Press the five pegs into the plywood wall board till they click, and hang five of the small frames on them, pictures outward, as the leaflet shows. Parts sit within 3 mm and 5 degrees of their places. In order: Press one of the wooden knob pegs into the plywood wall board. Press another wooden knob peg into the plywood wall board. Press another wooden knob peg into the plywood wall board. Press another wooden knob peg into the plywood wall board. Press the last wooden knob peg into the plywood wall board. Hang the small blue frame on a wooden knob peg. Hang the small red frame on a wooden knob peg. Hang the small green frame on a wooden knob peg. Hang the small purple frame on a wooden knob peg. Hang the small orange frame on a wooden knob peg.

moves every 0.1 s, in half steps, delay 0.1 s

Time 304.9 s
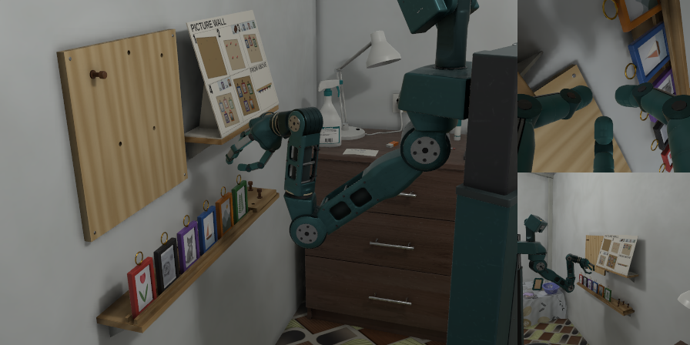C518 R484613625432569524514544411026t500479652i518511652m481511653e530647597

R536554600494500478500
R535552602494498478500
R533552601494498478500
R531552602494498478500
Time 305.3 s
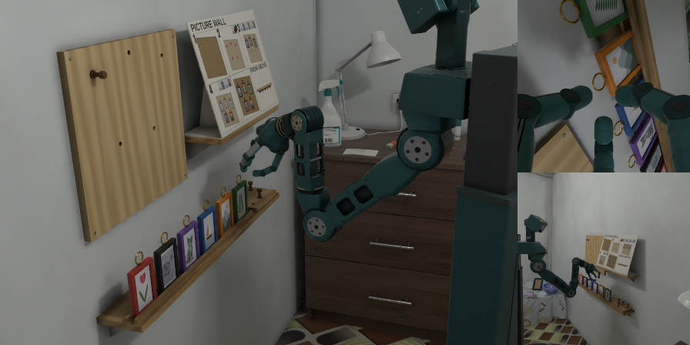C518 R491625645444580520522538410026t500479652i518511652m481511653e540649611

R526552602496498479500
R521550604495498481500
R516548607495498481500
R511548609498496480500
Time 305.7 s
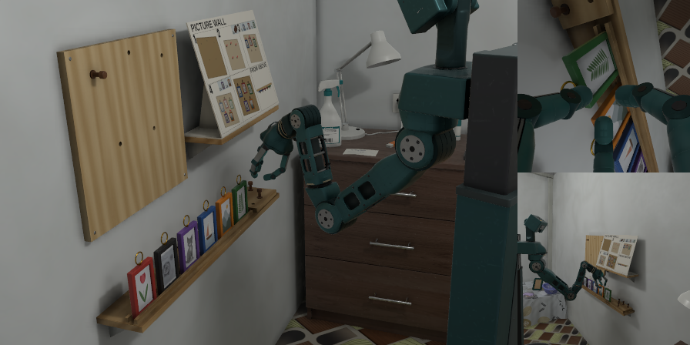C518 R497636666456589515529530409026t500479652i518511652m481511653e548648621

R502548609498496480500
R493548608498498480500
R488548606498498480500
R484548600500498480500
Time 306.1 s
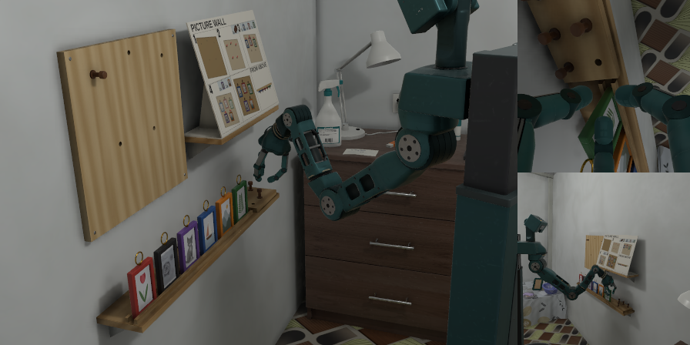C518 R497646688470595511535522409026t500479652i518511652m481511653e549641630

R483548571501500487500
R486546538503500493500
R492530514
hold
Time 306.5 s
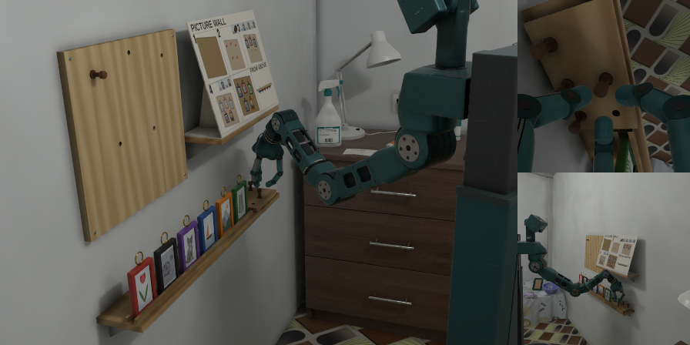C518 R495656701479597510538517409026t500479652i518511652m481511653e548636633

hold
hold
R498498499500500500500
R498502499
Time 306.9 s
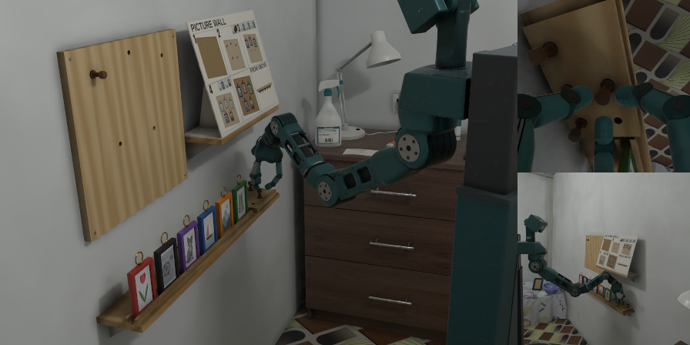C518 R495656701479597511538518409026t500479652i518511652m481511653e548636633

R496514500
R496528500
R495534502
R495532502
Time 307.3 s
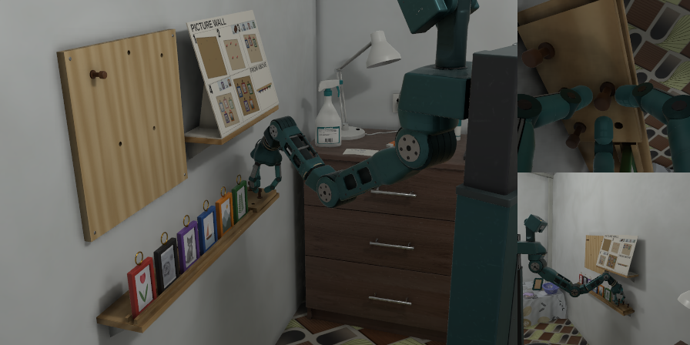C518 R494661701479597511538518409026t500479652i518511652m481511653e548638632

R497520501
hold
R500500500
hold
Rt500502500i498499500m503499500
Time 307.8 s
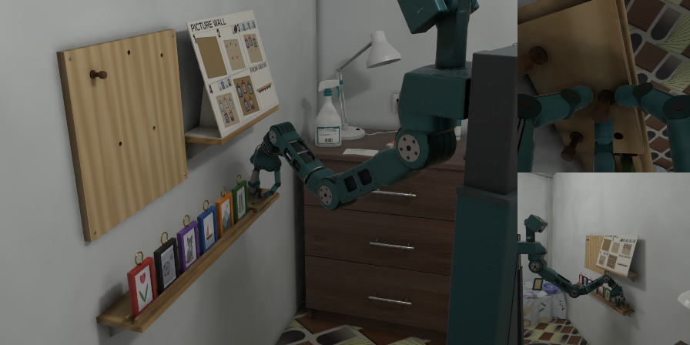C518 R493663701479597511538518409026t500479652i518511652m481511653e548639631

Rt500504500i496498500m504497500
hold
Rt500504500i496497500m505497500
Rt500504500i496497500m505497500
Rt500504500i496497500m505497500
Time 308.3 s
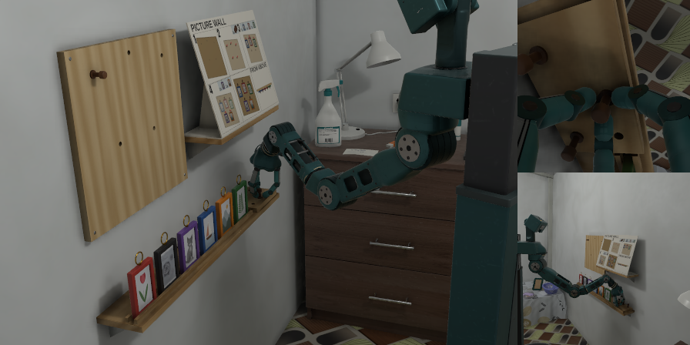C518 R493663701479597511538518409016t500484652i514508653m486508653e548639631

Rt500504501i495497500m505497500
Rt500504501i495497500m505497500
Rt500505500i499500500m503498500
Rt500504497i493496496m507496496
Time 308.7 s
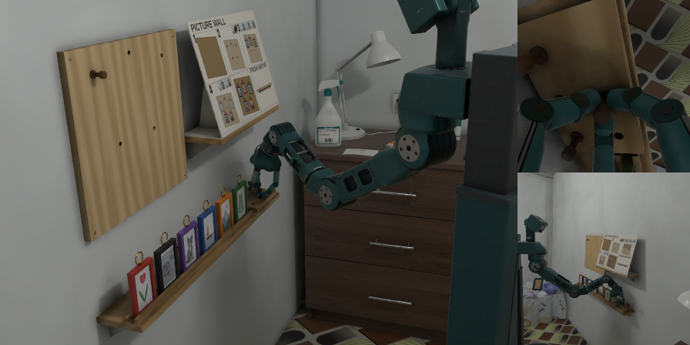C518 R494663701479597511538518409008t500488654i511506654m490506654e548639631

Rt500509494i487493491m513493491
hold
R497496501i486492491
R497480501t500508495i484491490m514492491
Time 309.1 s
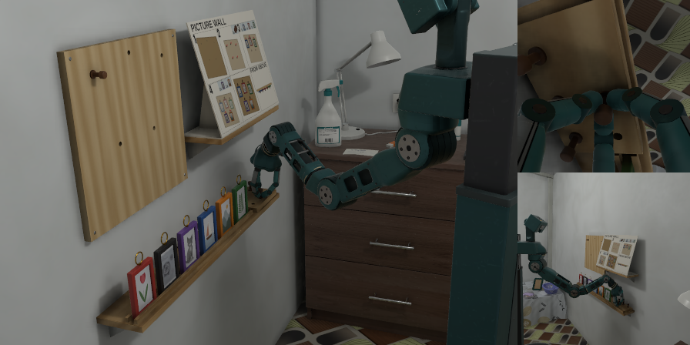C518 R494663701479597510538518409005t500490651i511506653m491505652e548639631

R497462497501500503500t500509495i483490489m516492490
R505448474503502508500t500510495i482490489m516491490
R511442448503502514500
R516442422503502519500t500508496i485492491m515492491
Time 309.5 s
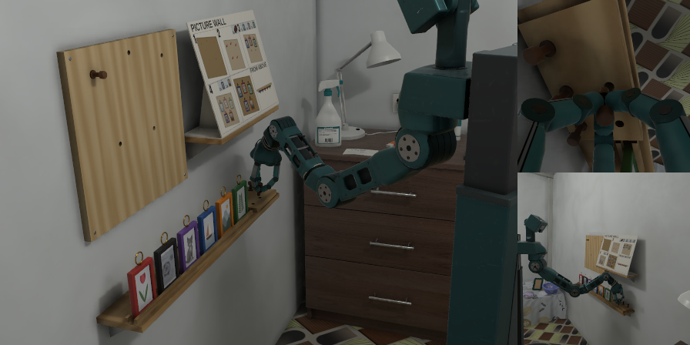C518 R494656698476596512537520409003t500491651i509505652m491505652e549640630

R514438406504502521500t500509496i484491490m516492490
R509440397504504521500m516492490
R502440397503504519500t500509495m516492489
R495440398503504519500i483491489m516492489
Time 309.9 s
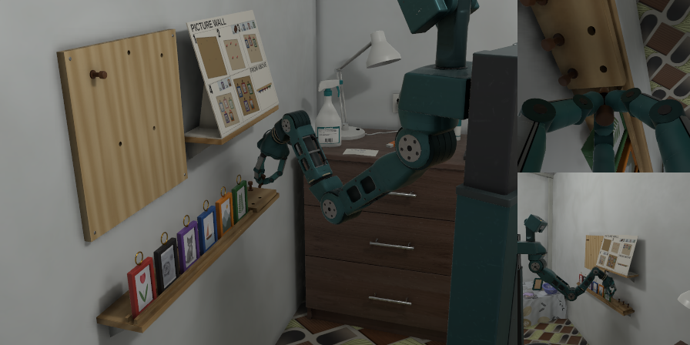C518 R496643680462591516531529409003t500491651i509505652m491505652e549648622

R491438398503504519500i483491489m516492489
R486440399503504519500i483491489m516492490
R482440399505504519500i483491489m516492490
R479440400505502519500i483491489m516492490
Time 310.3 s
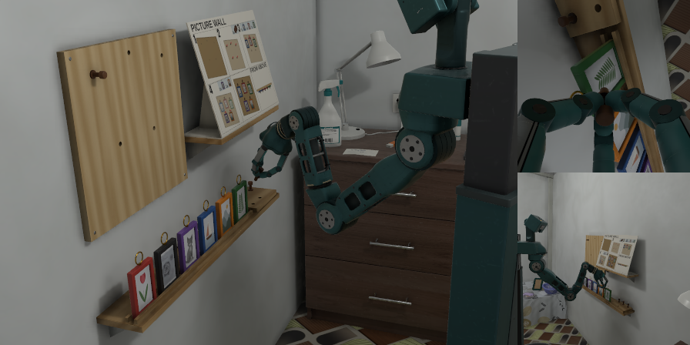C518 R494631659450584521523536410003t500491651i509505652m492505652e543650615

R475440400505502519500i483491489m516492490
R475438400505502519500i483491489m516492490
R473440400505502519500i483492489m517493490
R472438401504502521500i483492489m517493490
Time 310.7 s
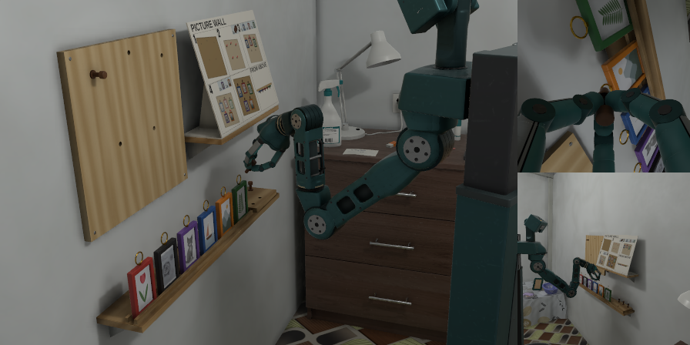C518 R489618639439575525516543411003t500491651i509505652m492505652e533647603

R471436405503502523500i483492489m517493490
R468432411501502524500t500507496i484493490m515494491
R466430416501500524500t500505498i487495493m512496494
R462424421502500525500i487495493m512496494
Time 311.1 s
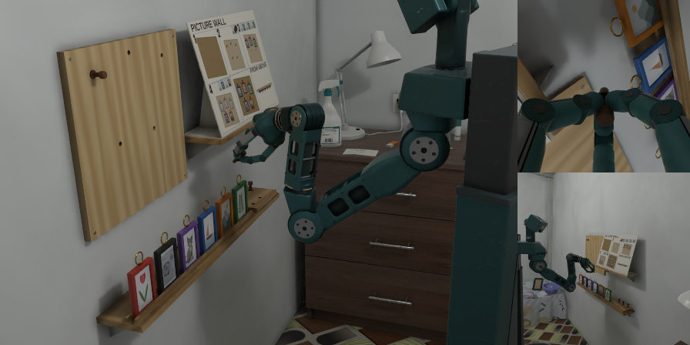C518 R482602618427562527506546412004t500490651i509505652m492505652e522641588

R459420428504500526500t500505498i487495493m512496494
R456416434504500526500i487495493m512496493
R454414439504502526500i487495493m513496493
R452412443506502526500i487495493m513496493
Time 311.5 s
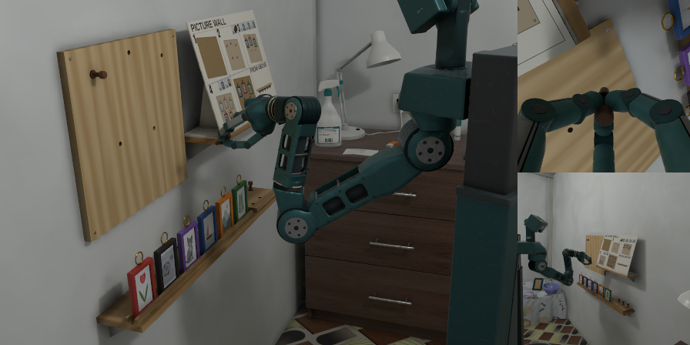C518 R474587606418549529499549413004t500490651i509505652m491505652e516632572

R452410445507502525500i487495493m512496494
R453410447507500525500t500507496i486494491m514495492
R451408451506500526500t500505498i487495493m513496494
R449410452505502528500t500507497i485494492m514495493
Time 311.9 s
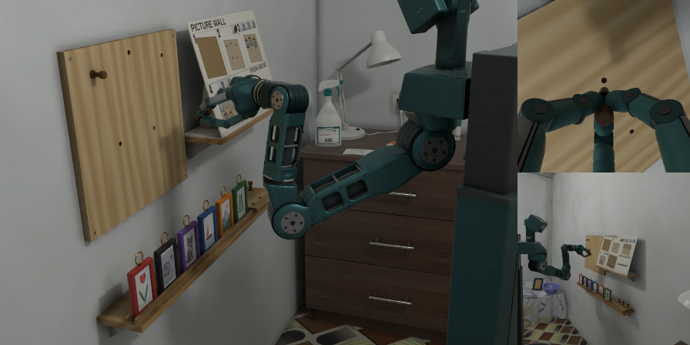C518 R464569595411533532489552415004t500490651i509505652m491505652e512623560

R446408453504502528500t500508496i484493490m516494491
R446410453504500526500t500509495i482492489m517493489
R447410456504500526500i482492489m517493489
R445414460504500526500i482492489m517493490
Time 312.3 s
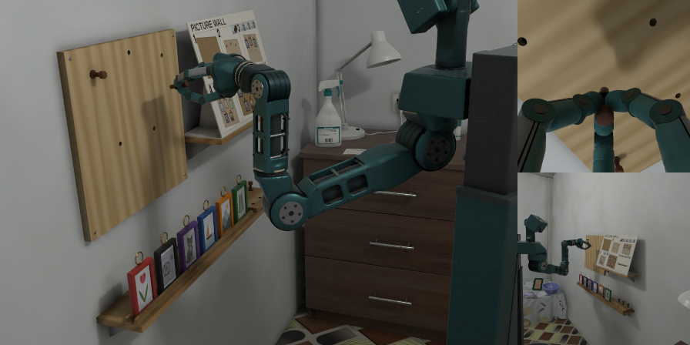C518 R453549585407516533479551417003t500490651i509505652m492505652e511613553

R443420465505500524500i482492489m517494490
R444446483504500517500i482492489m517494490
R449474502502500510500i482492489m517494490
R469492511i482492489m517494490
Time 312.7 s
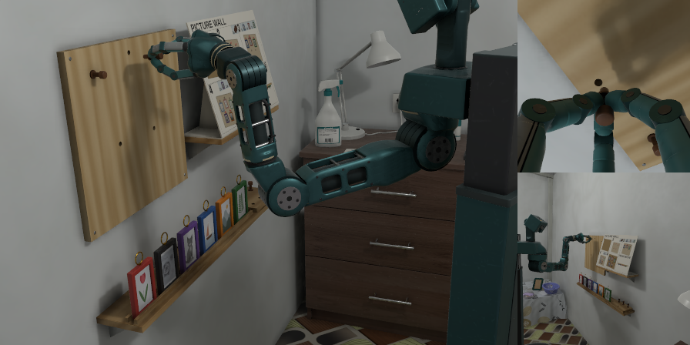C518 R442535579406502534472550418003t500490651i509505652m492505652e509605552

R489500506t500504498i486495492m513496493
Ri486495492m513496493
Ri486495492m513496493
Ri486495492m513496493
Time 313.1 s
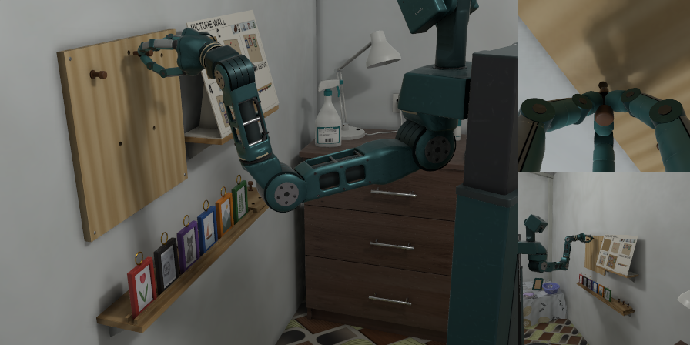C518 R439535580406501534471550418004t500490651i509505652m492505652e509605552

Ri486495492m513496493
R497500503i486495492m513496493
R490498504i486495492m513496493
R484498506i486495492m513496493
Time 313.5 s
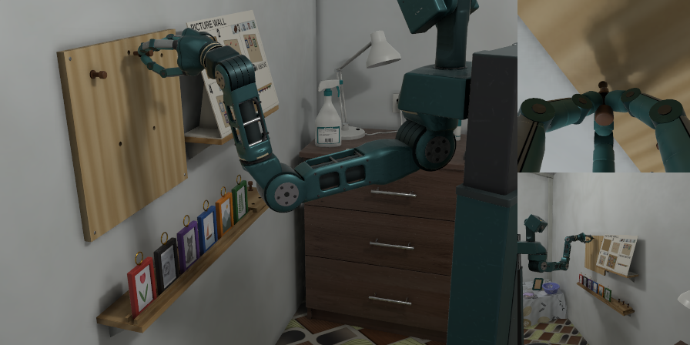C518 R438535581406501534471550418004t500490651i509505652m492505652e509605553

R484498506i486495492m513496493
R486500507i486495492m513497493
R487500505i486495492m513497493
R490500504i486495492m513497493
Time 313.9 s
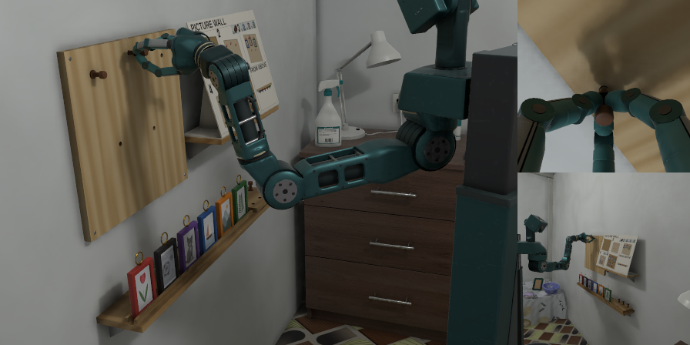C518 R435535582406501534471550418004t500490651i509505652m492505652e508604554

Ri486495492m513496493
R495500502t500506497i485494491m515496492
Rt500508496i483493490m516495491
Rt500509496i482493489m518494490
R495502502i482493489m518494490
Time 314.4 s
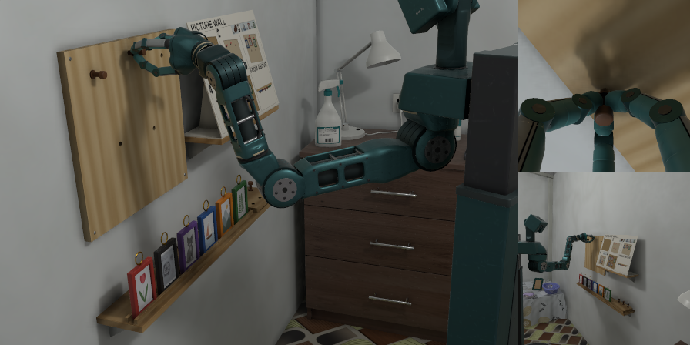C518 R434534582406501534471550418004t500490651i509505652m492505652e508604554

R491502505i482493489m518494490
R486502507i482493489m518494490
R479502509i482493490m518494490
R476502510i482493490m518494490
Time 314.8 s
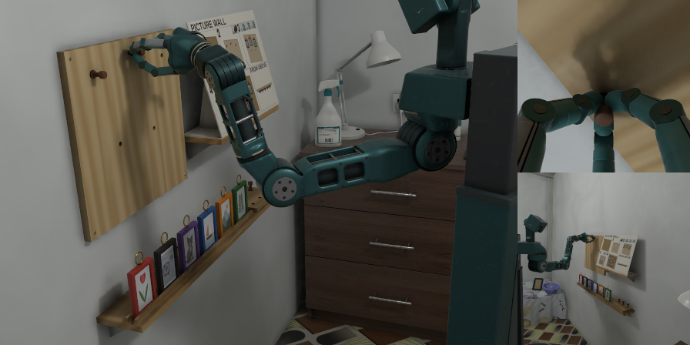C518 R433534583406501534471550418003t500490651i509505651m492505652e508603555

R472502510i482493490m518494490
R469504511i482493490m517495490
Rt500510494i485491490
R482502507
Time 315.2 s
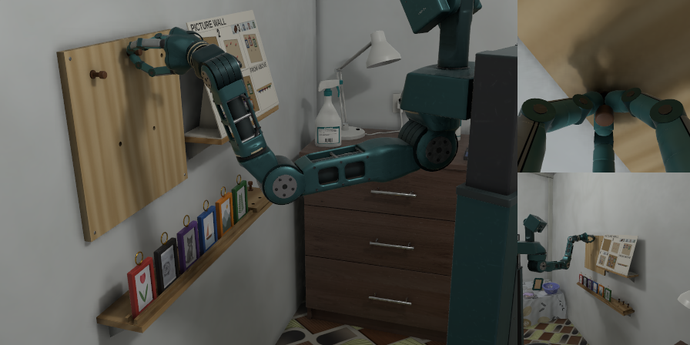C518 R432534583406501534471550418003t500490651i509505651m492505651e508602556

R490502504
R497502501
R505502498
R507502499
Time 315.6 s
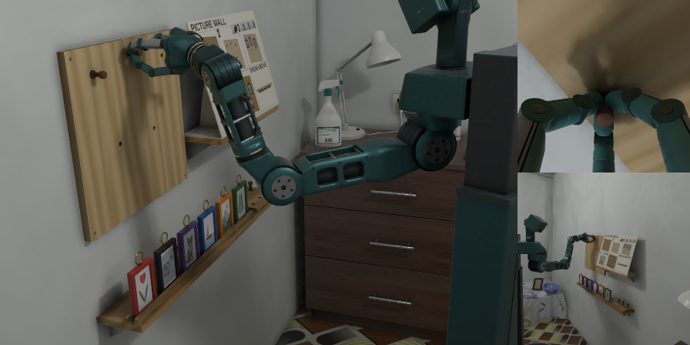C518 R432535583406501534471550418003t500491651i509505651m492505651e508603556

Rt500508496i487492492m513493492
R505500498t500509495i485491491m515492491
Rt500510495i484491491m516491490
hold
Rt500505498i492495496m508495496
Rt500500499i500500499m501500500
Rt500499500i501501500m499500500
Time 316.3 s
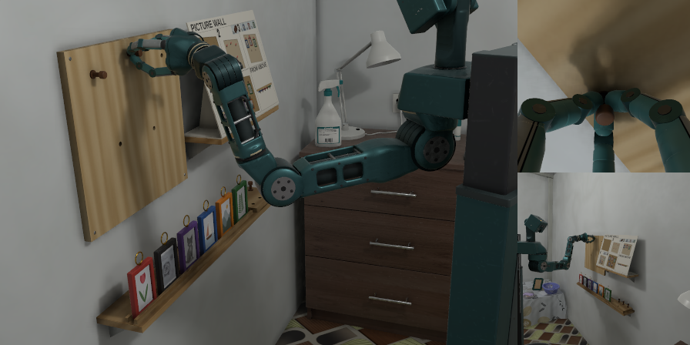C518 R432535583406501534471550418004t500490651i509505652m491505652e508603555

Rt500499499i501501499m499501499
Rt500498499i502501499m498501499
Rt500498499i502501499m498501499
Rt500492500i507504500m492505500
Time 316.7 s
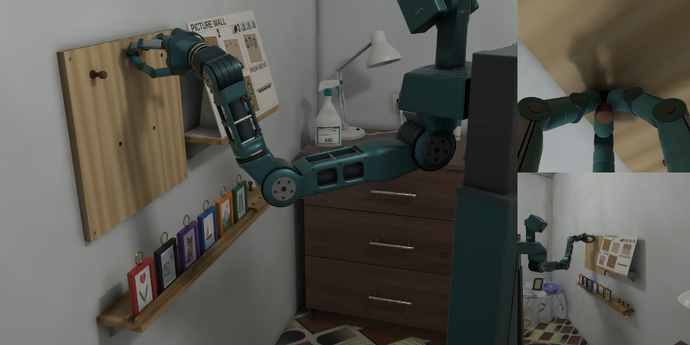C518 R433535583406501534471550418010t500487651i512507651m489506652e508603555

Rt500492502
Ri505503501m494503501
hold
R512500497
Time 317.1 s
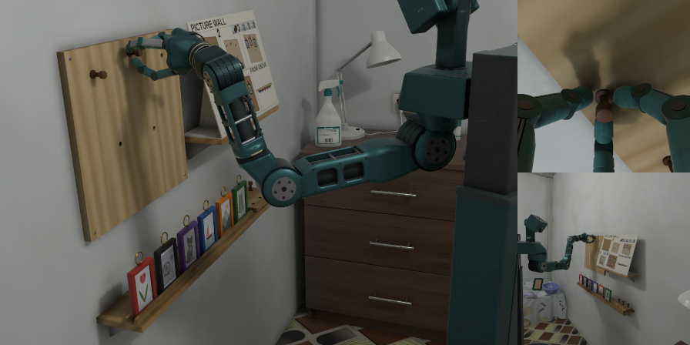C518 R433535583406501534471550418025t500479652i518510652m482510652e508603555

R535500489
R558504496499498497500
R574512520499496493500
R579522551499496491500
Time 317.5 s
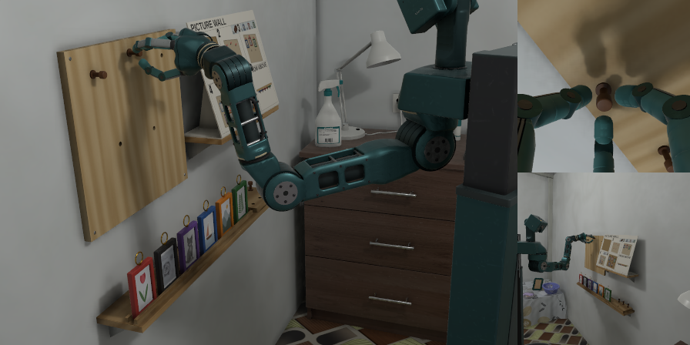C518 R441535582406502533473550418026t500479653i518510652m482510652e509607554

R578528572498494488500
R578532583497494486500
R577532585497494486500
R575536584497496486500
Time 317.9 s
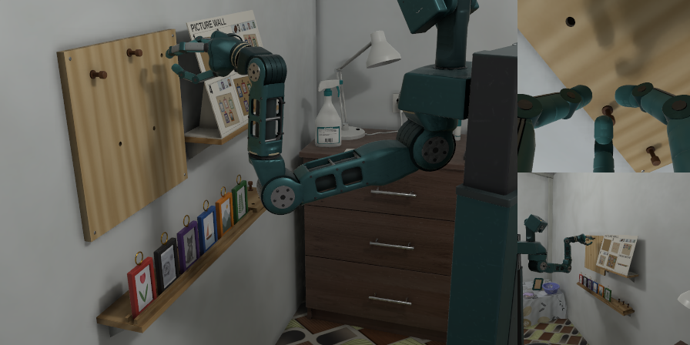C518 R457542596405510529480551416026t500479653i518510652m482510652e507611567

R573538583497496486500
R572544582497496486500
R569548583499494487500
R565552584502494486500
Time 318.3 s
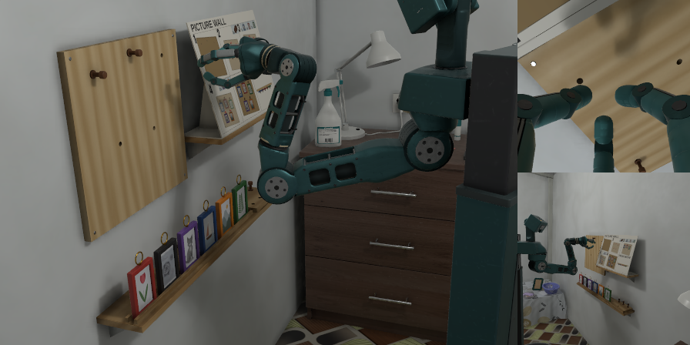C518 R472550613405519526487551415026t500479653i518510652m482510652e509613589

R560558584502496486500
R555564582501496483500
R551570580499496482500
R550572577499496482500
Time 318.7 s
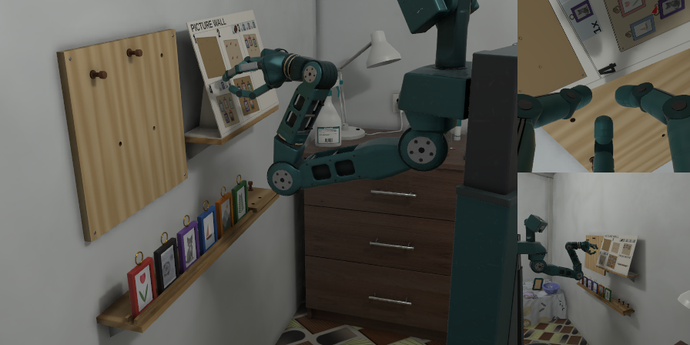C518 R484563630407529523496553416026t500479653i518510652m482510652e520619614

R547576574496496483500
R543582573493494482500
R540586569491494481500
R537588568491494481500
